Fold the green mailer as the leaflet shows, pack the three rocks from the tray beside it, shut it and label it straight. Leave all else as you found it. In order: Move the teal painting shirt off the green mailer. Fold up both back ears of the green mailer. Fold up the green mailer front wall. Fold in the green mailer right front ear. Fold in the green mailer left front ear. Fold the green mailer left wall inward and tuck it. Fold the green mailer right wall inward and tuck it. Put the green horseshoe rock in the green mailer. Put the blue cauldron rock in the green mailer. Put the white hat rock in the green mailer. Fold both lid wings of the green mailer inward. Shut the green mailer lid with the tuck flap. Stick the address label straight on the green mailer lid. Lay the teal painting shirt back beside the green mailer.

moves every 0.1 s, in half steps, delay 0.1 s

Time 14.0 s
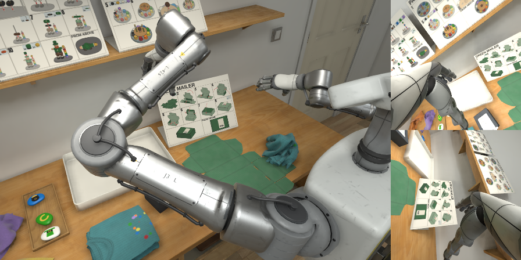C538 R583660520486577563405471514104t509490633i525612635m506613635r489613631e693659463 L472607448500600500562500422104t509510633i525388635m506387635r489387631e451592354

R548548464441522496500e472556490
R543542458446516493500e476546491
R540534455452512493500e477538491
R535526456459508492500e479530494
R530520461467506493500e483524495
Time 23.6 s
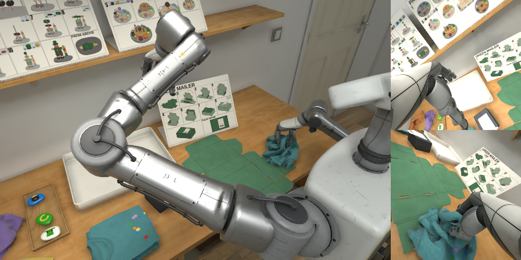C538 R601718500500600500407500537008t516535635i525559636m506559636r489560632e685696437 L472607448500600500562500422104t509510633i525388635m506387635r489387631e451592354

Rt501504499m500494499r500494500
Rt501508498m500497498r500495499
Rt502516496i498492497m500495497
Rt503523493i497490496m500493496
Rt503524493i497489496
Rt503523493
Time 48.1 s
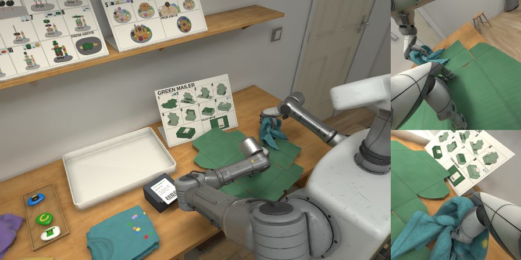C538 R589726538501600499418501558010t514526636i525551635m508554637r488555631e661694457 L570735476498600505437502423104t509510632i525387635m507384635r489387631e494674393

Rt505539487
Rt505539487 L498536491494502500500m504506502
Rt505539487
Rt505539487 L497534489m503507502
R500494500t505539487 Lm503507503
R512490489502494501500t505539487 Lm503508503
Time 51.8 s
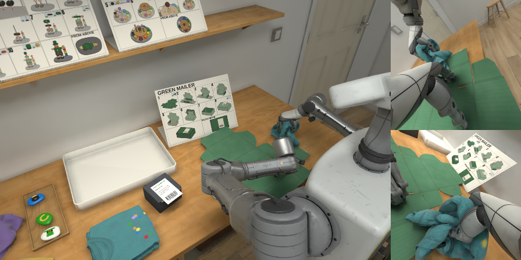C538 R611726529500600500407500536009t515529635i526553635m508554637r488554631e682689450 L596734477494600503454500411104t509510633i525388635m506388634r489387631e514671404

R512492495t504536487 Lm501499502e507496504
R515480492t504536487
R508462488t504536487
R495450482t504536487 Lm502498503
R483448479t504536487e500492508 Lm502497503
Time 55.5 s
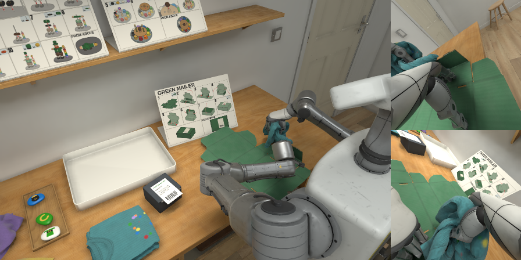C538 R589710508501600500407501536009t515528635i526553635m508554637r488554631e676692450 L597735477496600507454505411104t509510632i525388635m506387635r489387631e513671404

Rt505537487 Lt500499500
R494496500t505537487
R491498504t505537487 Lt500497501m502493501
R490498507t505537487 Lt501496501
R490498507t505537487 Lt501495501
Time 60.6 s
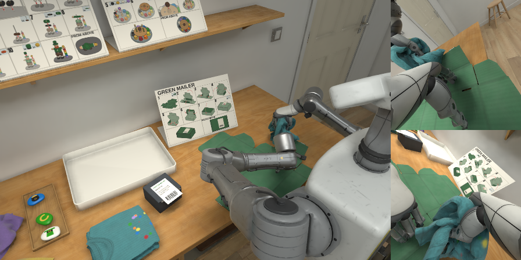C538 R599710516500600500407500536009t515527636i525551635m508553636r488554631e681689451 L597730480494600503454500411098t509509633i525391636m511400638r489387631e514662409

Rt505538487 Li500498500m497490498
Rt505538487 Lm496492498
Rt505538487
Rt505538487
Rt505538487
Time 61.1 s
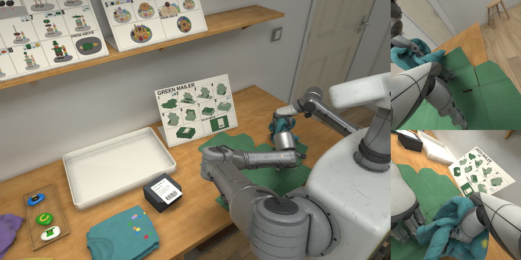C538 R599710516500600500407500536009t515527636i525551635m508553636r488554631e681689451 L597729479494600502454499411104t509510633i525388635m507388635r489387631e514661410

R499500487t505538487 L503506505498510501500m500499500
R501500475t505538487 L507516519495528505500
R507502467t505538487 L507520519495528505500
R516504467t505538487 L504520509498514501500
R515500471t505538487 L502522501
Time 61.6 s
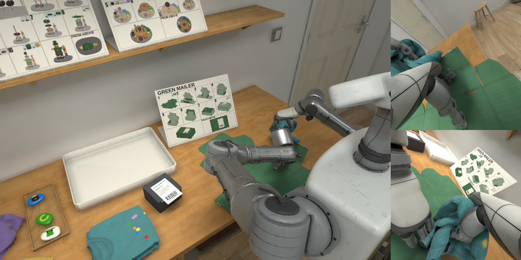C538 R600711511500600500407500536009t515527636i525551635m508553636r488554631e683689448 L599733483491600500441495420104t509510633i525388635m507388635r489387631e518657412

R511492476t505538487 L499526496
R509486484t505538487 L497530495
R507482491t505537487 L497534497m500497501
R504482495t505537487 L495532496
Rt505537487 L495530495
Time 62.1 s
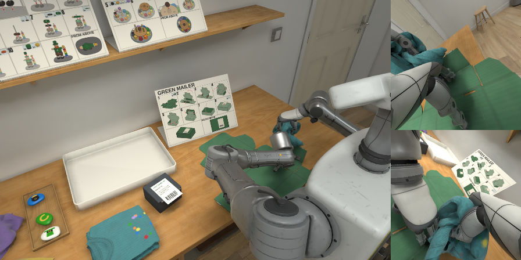C538 R602710507500600500407500536009t515528635i526552635m508554637r488554631e687689444 L599735483494600503440499420104t509510633i525388635m506390633r489387631e518661411

Rt505537487 Lm500496503
Rt505537487 Li499499500
Rt505537487 Lm500496504
R500490500t505537487 Lm500495504
R500486500t505537487 Lm500494504
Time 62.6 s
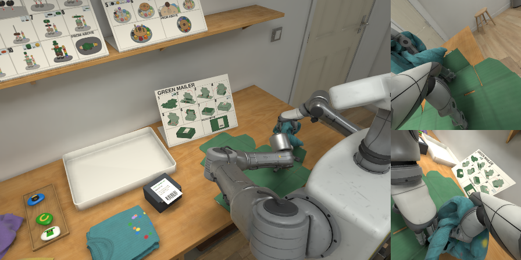C538 R602709507500600500407500536009t515528635i526552635m508554637r488554631e687689444 L599735483495600505440501420104t509510633i525388635m506390634r489387631e517662410

R500482500t505537487 Lm500493503
R500480500t505537487
R500478500t505537487 Lm500492503
R498478499t505537487 Li501499500
R498478499t505537487 Lm500492503
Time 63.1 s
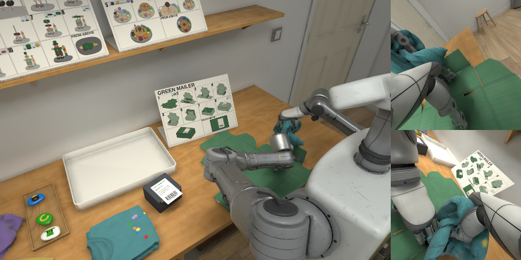C538 R603707507500600500407500536009t515528635i526553635m508554637r488554631e687688445 L599734483496600506440502420104t509510633i524388635m507389635r489387631e517662410

R498476499t505537487 Lm499495502
R498474499t505537487 Lm498496502
R498474499t504536487 Lt500501500
R498474499500502500500t504536487 Lm497497502
R498472499t504536487 Lm497498502
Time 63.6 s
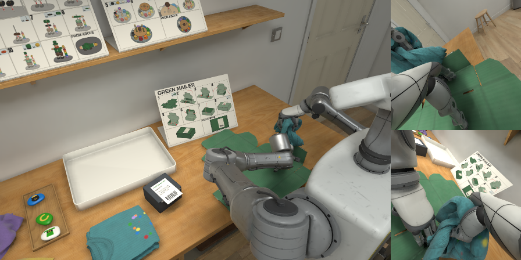C538 R603705507500600500407500536009t515529635i526553635m508555637r488554631e687687447 L600734483496600506440503420104t509510633i525387635m508385635r489387631e517662410

R498472499t504536487
R498472499t504536487 Lm497499502
R498466501t504536487 Lm497499502
R498466501t504536487e494494515 Lm496500502
R498464501t504536487e494496513
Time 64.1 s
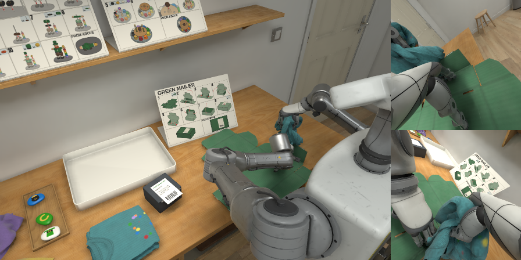C538 R603701507500600500407500537009t515529635i526553635m508555637r488554631e687686448 L600734483497600507440503420104t509510633i525387635m507384635r489387631e517662410

R498466499t504536487e496492515 Lm497504503
R498468501t504536487e499488516 Lm498505503
R496470501t504536487e500488515 Li500501500m498506504
R496468501t504536487e500488515 Lm498507504
R498468501t504536487e500488515 Lm498508504
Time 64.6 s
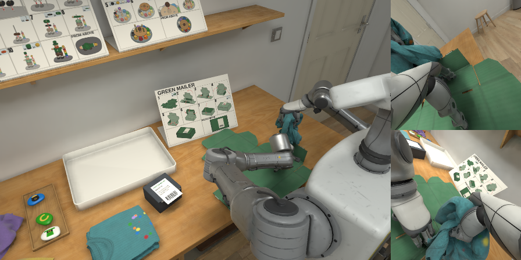C538 R603698507500600500407500537008t515530635i526553635m508555637r488554631e687685449 L600734483497600507439503420104t509511633i525388635m506382634r489387631e517662410

R498470501t504535487e500490515 Lm498509504
R498472501t504535487e501492513 Lt500499500m498510505
Rt504535487e499492512 Lm498511505
Rt504535487
R498484499t504535487 Li499501500m499512505
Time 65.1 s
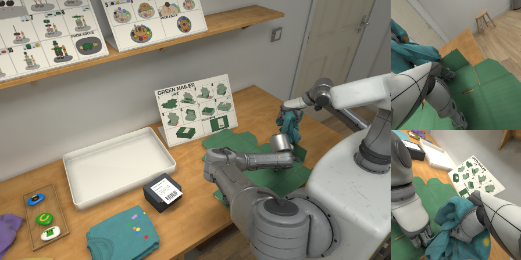C538 R603695507500600500407500537007t515530635i526553635m508554637r488554631e687684451 L600734483497600507440504420104t509510633i525388635m506383634r489387631e517663410

Rt504535487 Lm499513505
Rt504535487 Li500503501m499514505
Rt504535487 Li500500501m499514505
Rt504535487 Li501499500m499515505
R501498513t504535487 Lm499516505
R506518539t504535487
R511532555t504535487 Li500499500m499517505
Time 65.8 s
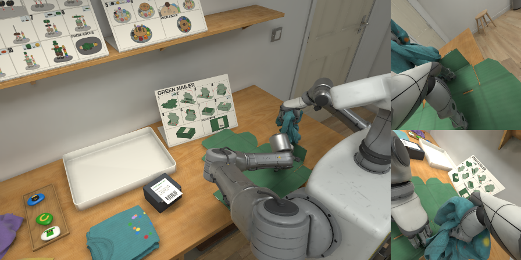C538 R603696509500600500407499537007t515530635i526553635m508554637r488554631e686684451 L600734484497600507440504420104t509510633i525388635m506383635r489387631e517663410

R514540560t504535487 Lm500518504
R516546559t504535487
R518548559t504535487 Lm501519503
R518550559t504535487 L491526493
R519562557t504535487 L491518493m501520503
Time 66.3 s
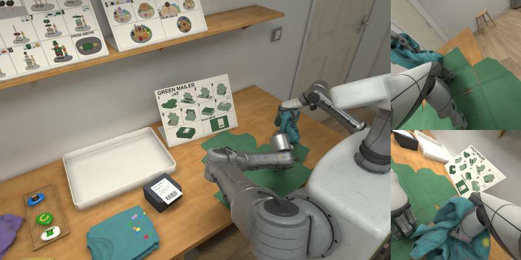C538 R607708525500600499407500537007t515530635i526553635m508554637r488553631e683684454 L600735484496600506440503420104t509510633i525387635m505384635r489387631e517662410

R517566551t504535487 L491516493
R514564539t504535487 Lm501521503
R509556526502500499500t504535487 Lm501521503
R505550512t504535487 Lm501521503
R503532505t504535487 Lm501522503
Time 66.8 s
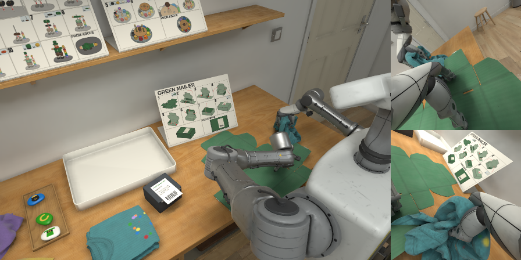C538 R610724536500600499407501537007t515530635i526553635m508554637r488553631e678686456 L600734484495600504440501420104t509510633i525387635m506385635r489387631e517661411

R500514500504500499500t504535487
Rt504535487 Lm501523502
Rt504535487 Lm501524502
Rt504535487
Rt504535487
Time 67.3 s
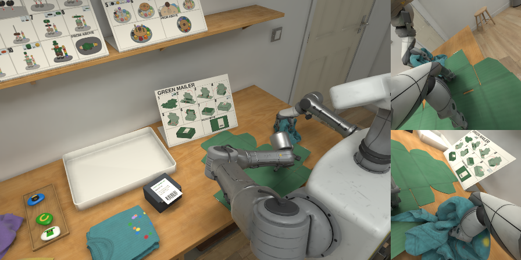C538 R610727537500600500407500537007t515530635i526553635m508554637r488553631e678688455 L600734484495600504440500420104t509510633i525387635m506386635r489387631e518661411

Rt504535487 Lm501524502
R501500498500500500500t504532488
Rt503529491i496490496m498490495
Rt500511499i501512503m499505500r500505501
R500498500t496486502i504537504m500527503r500524505 Lm500525501
Rt494464499i501552500m500547501r500539505
Rt494463498i499544497m499545498r501548499
Ri497525496r501533497 Lm500515502
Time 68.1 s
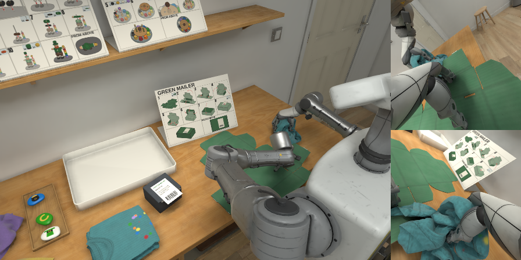C538 R610728537500600500407500537068t511508637i528594639m508591640r488585636e678688455 L599735484494600504440500420102t509510633i525387635m507396635r489387631e518661411

Rt498489497i498512497m499512497
Rm500507498r500508498 Lm500508503
Lm501507502
R499486498 Lm501505503
R496452499r500501499 Lm501503503
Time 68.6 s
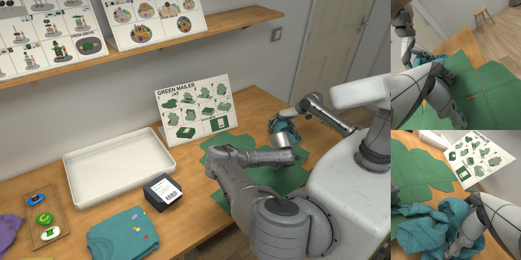C538 R610727537500600500407500537104t509490633i525611635m507613635r489613632e678688455 L599734484494600503440499420101t509510633i525387635m507398635r489387631e518661411

R495418496499498502500 Lm500500503
R495404490499492504500 Lm500498503
R498414479500480506500e512472516 Lm500496502
R505448460501460513500e518482503 Lm500495502
R512482445501444519500e519494491 Lm500493502
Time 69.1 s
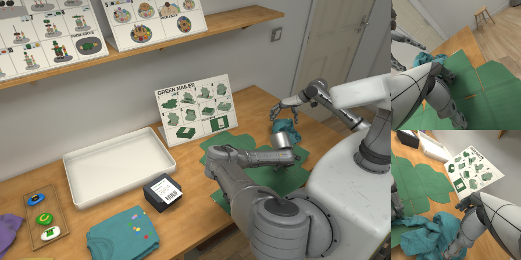C538 R609708533497600501404497527104t509490633i525611635m507613635r489613631e681681458 L599734483494600503440499420102t509510633i525387635m507396636r489387631e518660411

R515502442500438521500 Lm500492502
R513508448501444519500 Lm500490501
R507506469499466512500 Lm500489501
Lm500488500
Lm501487500
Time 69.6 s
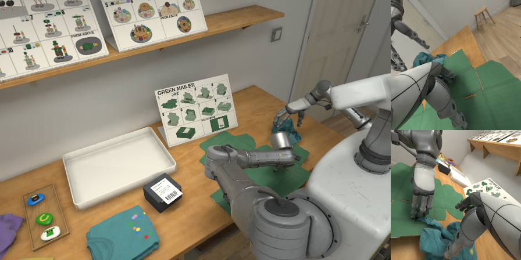C538 R611708522483598499403483486104t509490633i525611635m507613635r489613631e685681456 L599734483494600504440499420103t509510633i525387635m506394636r489387631e518661411

Lm501487500
Lm500489500
hold
R502500499
hold
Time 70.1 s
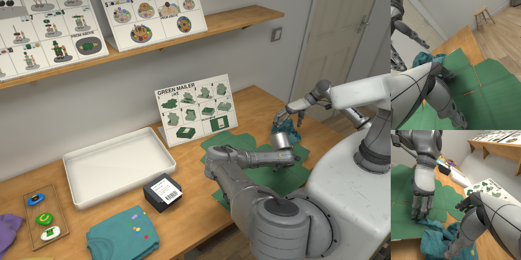C538 R611708522483598498403483486104t509490633i525611635m507613635r489613631e685681456 L599735483494600504440499420104t509510633i525387635m506383635r489387631e518661411

Lm500497501
Lm500498501
Lm501499502
Lm501500502
Rt500501500m500499500r500499500
R500500500t501506501i500498500m500496500r500496500 L500502494m500501502e515476515
R499500502t501509501i500494500m500492500r500492500 L500476492492502506500m500502502e503462518
R499498504t502511500i500492499m500490500r500490500 L512470479493508504500
R498496499t502511500i500493499m500489500r500490500 L527478458498512501500m500504500
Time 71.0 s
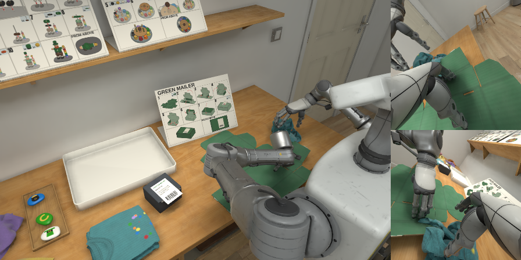C538 R612708522483598497403483486096t510496634i525607636m507609635r489609631e685681456 L599733483493600502440498420104t509510633i525387635m506383636r489387631e517658412

R497496482501490496500t502510500i500493499m500490500r500490500 L531496449501514498500m500502499
R494498463502476492500t502510500i500492500m500490500r500490500 L528518452501514498500
R490500454505466489500t502510500i500490500m500489500r500489500 L519526468
R489504451503462488500t502511500i500490500m500489500r500489500 L510526486500504500500m500500499
R488508453503464488500t502510500i500489500m500489500r500489500 L501522496
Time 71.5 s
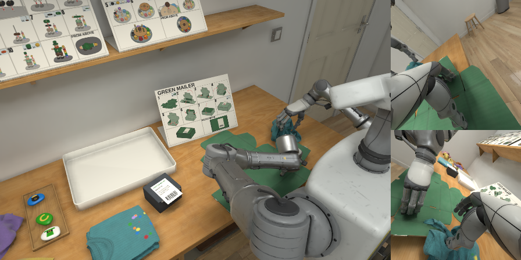C538 R611708517488599497405488471064t512512634i525594635m507592635r489592631e685679457 L606733473494600503432498427104t509510633i525387635m506387636r489387631e516660411

R488514455503468488500i500489500m500495500r500495500 L499524496m501500500
R489522457503472488500t500502500i500495500m500495500r500495500 L499526496
R491530464505478491500t500502500i500496500m500496500 L499526498
R495538476504484495500t500502500m500498500r500497500 L499526498
R498542485t501512498i500493499m500497499 Lm502500503
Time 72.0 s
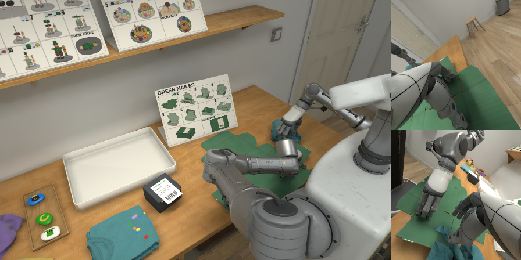C538 R608712507498600499415498448043t514522634i525581635m507581635r489581631e684678459 L606735473496600506432502427104t509510633i525387635m505387633r489387631e517663409

R500534494501496498500t500499500i501500500m499500500
Rt500505500i500497500m500497500
R501502498500500500500t499494501i500502501m500500501 Lm503498504
hold
Ri500502500
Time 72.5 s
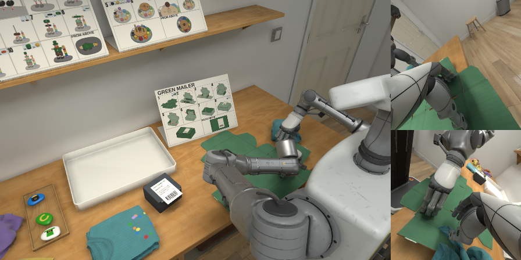C538 R608720504500600501418501443034t515527634i525577635m506577635r489580631e683681457 L606735473497600507432503427104t509511632i525388635m505389634r489387631e516664409

R502512501m500501500 Lt500498500m503497503
R502532499503500503500
R505546497505500504500 Lt500497500
R505548497507502504500 Lt501496501m503496502
R505542497505502504500 Lt501495501
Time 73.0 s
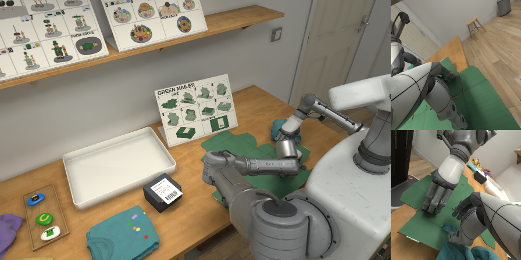C538 R608725504499600502418500443040t514523634i525579635m506579635r489580631e683683455 L606735473497600508432504427104t509511632i525388635m506389636r489387631e516664409

R503536497505500504500
R502528499 Lm503496502
R502522499
R503518497t500501500 Lm503496501
R503520497
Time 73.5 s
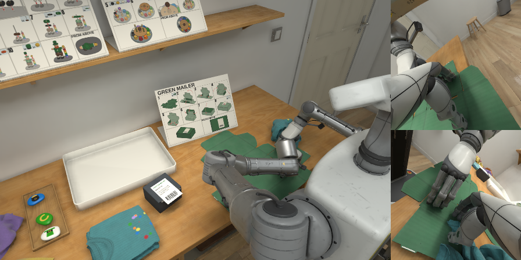C538 R609733504497600506418501443041t514522634i525579635m506579635r489580631e684686451 L606735473497600507432503427104t509509632i525388635m506388636r489387631e516664409

R502518499 Lm503496501
R502518499t500502500
Rm500499500
Rt500506500i500497500m500498500
Rt501509499i500496500m500497499
Rt501508499m500498499
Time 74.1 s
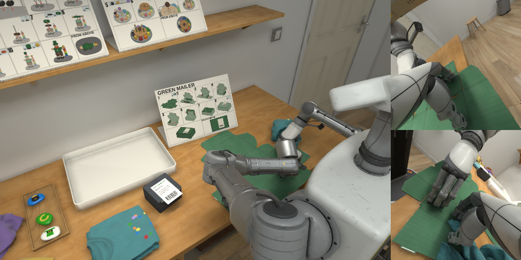C538 R609734503497600507418502443040t514522634i525578635m506577635r489580631e684686451 L606735473496600507432503427104t509509632i525388635m507387635r489387631e516664409

Rt501516497i499491499m500496499r500493500
R502516499t502527493i499485496m500494498
R503514497t503532491i499482496m500493498
R501512496t502527491i499487496m500493498r500496500
Rt500513496i499493499m500494499r500496500
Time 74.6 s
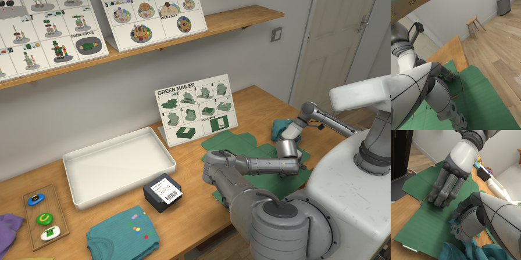C538 R609734503497600506418501443009t518543629i524565632m506571633r489573631e684687451 L606735473497600507432503427104t509509632i525388635m507387635r489387631e516664409

R501506498499500502500t500511497i499494499m500494500r500495500
Rt500512496i499493499m500495500r500495500
Rt500513495i499491497m500495499r500495500 Lm503496501
Rt500514494i499490497m500494498r500495500
R500508500t500515494i499489497
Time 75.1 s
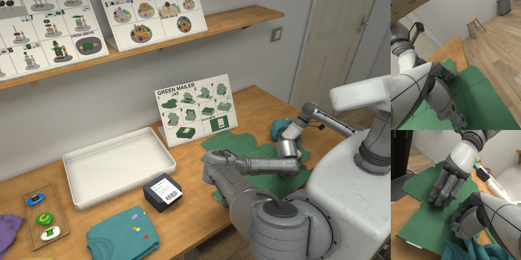C538 R609734503496600506418501443000t518547629i523562633m507564633r489565631e684687451 L606735473497600507432503427104t509509633i525388635m507387635r489387631e516664409

Rt500515494m500494499
R500508500t501516493i499489496r500498500
R500508500t501517493i499488496m499493498r500498500
Rt501517493r500497500
Rt501518493i499487496m499493498
Rt501518492i499487495m500492497 Lm503497501
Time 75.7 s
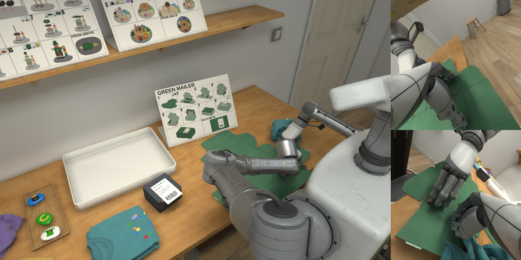C538 R609734503496600506418500443000t518547630i524561634m506563634r489561632e684687451 L606735473496600507432503427104t509508633i525388635m507387635r489387631e516664409

Rt501519492i499486495r500498500
Rt501520492m500492497r500497500
Rt501520491m500492497
Rt502520491i497485494m500491497
Rt502520490r500497499 Lm502498502
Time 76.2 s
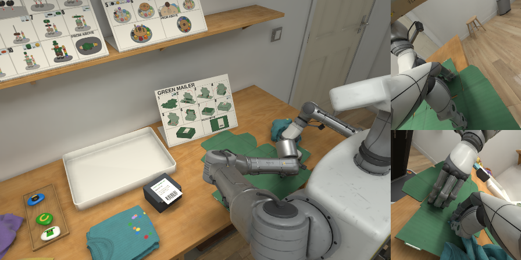C538 R609734503496600506418500443000t518547631i525560634m506561635r489560632e684687451 L606735473496600507432502427104t509508633i525387635m507387635r489387631e516664409

Rt502521490
Rt502521490m499491496
Rt502521490r500497499
R499506502t502521490
R499502502t502521490
R499498504t502521490i497485494 Lm503498503
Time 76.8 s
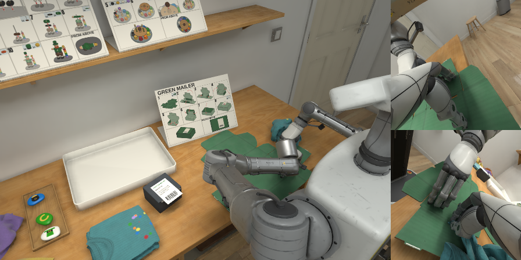C538 R609734503496600506418500443000t518547631i525560634m506560635r489559632e684686451 L606735473496600507432502427104t509508633i525387635m506387635r489387631e516664409

R499494504t502521490
R499490504t502521490r500496499
R499488502t502521490i498484493
R499486502t502521490m500493497
R499486502t502521490e496500501
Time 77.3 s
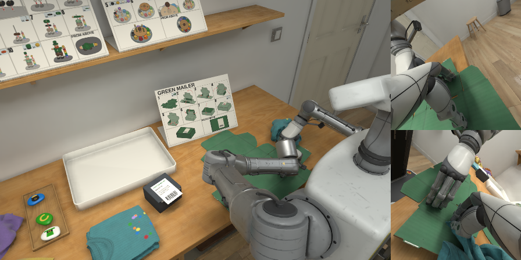C538 R609732504496600506418500443000t518548631i523561635m506559634r489556631e684686452 L606735473497600507432503427104t509508633i525387635m507387636r489387631e516664409

R499488502t502521490
R499488502t502521490 Lm502497501
R499486502t502521490i498483493m500492496
R499486502t502521490
Rt502521490r499499500
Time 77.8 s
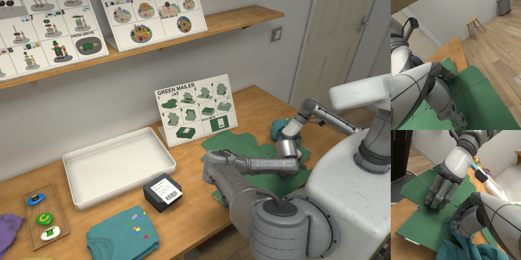C538 R609729504496600506418500443000t518548631i523561635m506559635r489555631e684685452 L606735473497600507432503427104t509508633i525387635m507387635r489387631e516664409

Rt502522489i499482492
Rt502522489r500499500
Rt502522489
Rt502522489
Rt502522489
Rt502522489
R500490500t502522489 L499530496
R500486500t502522489 L499534496
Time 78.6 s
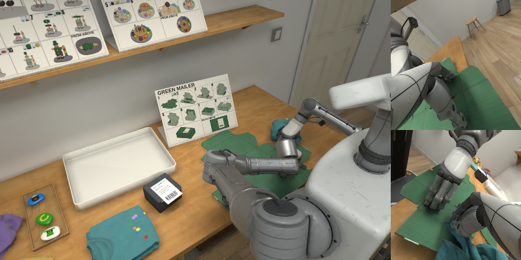C538 R609729504496600506418500443000t518549631i525561635m506559635r489554631e684685452 L606735473497600507432503427104t509508633i525387635m507387635r489387631e516664409

R499482502t502522489
R499482504t502522489m499491496 L497536495
R499480504t502522489
R499478504t502522489
R499480504t502522489r500499500
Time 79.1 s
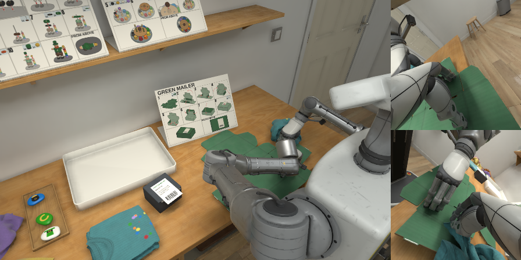C538 R609727504496600506418500443000t518549632i525561636m506558635r489554631e684684453 L606735473497600507432503427104t509508633i525387635m506387635r489387631e516664409

R497482503t502522489i496481492 L497536495
Rt502522489 Lm502496502
Rt502522489 Lm502496503
Rt502522489m500491496
Rt502523489
Rt502523489
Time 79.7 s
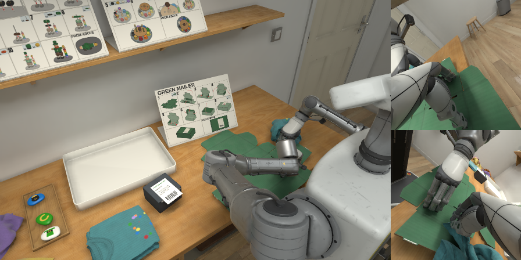C538 R609726504497600506418500443000t518549632i524561636m505558635r489554631e684684453 L606735473497600508432504427104t509508633i525387635m506388635r489387631e516664409

Rt502523489i497480492r500499500 Lm503496502
R499500504t502523488
R499518504t502523488i497479491
R496530505t502524488m501490496r500499500
R495536509t502524488
R495530511t502524488m500490495
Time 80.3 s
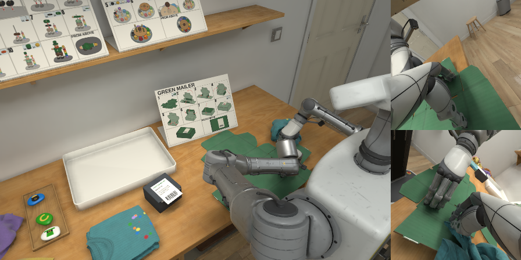C538 R608731505496600506418500443000t518549632i527559636m506558636r489552631e683685453 L606735473496600507432503427104t509508633i525387635m507387635r489387631e516664409

R495516511t502524488
R495510511t502524488
R494510513t502524488
R494508513t502524488
R494506515t502523488
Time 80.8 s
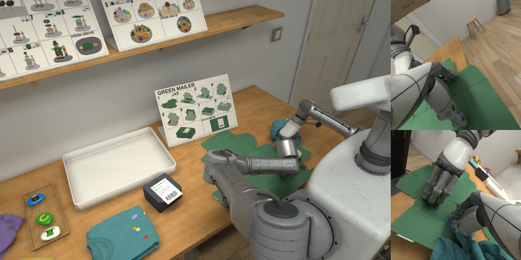C538 R607733507496600506418500443000t519549632i527558635m506558636r489552631e680686454 L606735473496600507432503427104t509507633i525387635m506386635r489387631e517664409

R493506517t502523488
R491508518t502523488
R491508518t502523488 L499534496491500504500
R490508520t502523488 Lm504499501
Rt502523488
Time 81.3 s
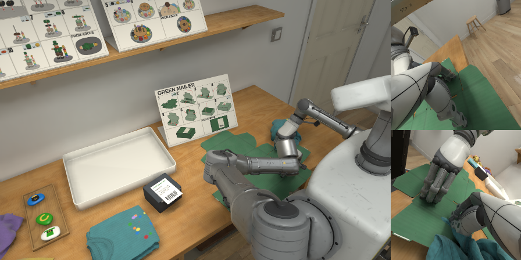C538 R606733508497600505418500443000t519549632i528558635m506558636r489552631e678686456 L606735473496600507432502427103t509506633i525387635m505386636r489387631e517663409

R494506515t502523489 Lm505500501
Rt502523488 Lm506502502
Rt502523488 Lm507502502
Rt502523488i494483492 Lm507503502
Rt502523488 Lm508504502
Rt502523488 L500534492
Rt502523489i493483493 Lm508505502
R501502504502500501500t501514493i494488495m500495497r500505501 Lm508506502
R503498497502496501500t497492500i497505499m500510499r500514501 Li500501500
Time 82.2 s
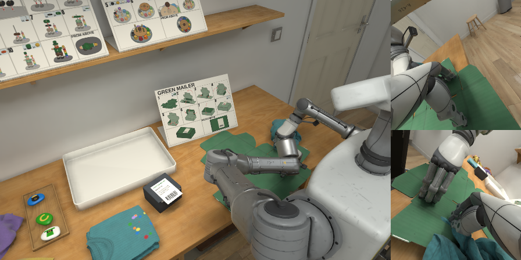C538 R605733509497600505418500443000t519550632i528559636m506559636r489552631e677686456 L606735474495600507433502426104t509506633i525387635m505384635r489387631e517663409

R507496490t495473502i498520500m500518500r500527502 Lm509507502
R511492482t495468503i499519500m500523500r500527500 Lm509507503
R511492484t494466502i499520500m500515500r500517499 Lm508507503
R509496492t496473500i499509500m500508500r500507498 Lm508508503
R503498497t497482499 Lm507509503
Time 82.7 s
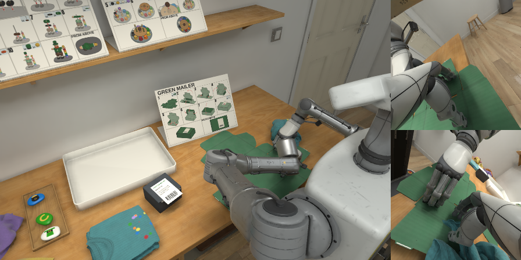C538 R607732507496600506419501441047t513519634i525582635m506582635r489583632e681685455 L606735474496600506433502426104t509506633i525388635m507384635r489387631e517664409

Rt498489499m500501500 Lm506509503
R500498500t499495499 Lm505510503
R502496501t500500499
Rt500503501 Li500499500m505511503
Rt501506501
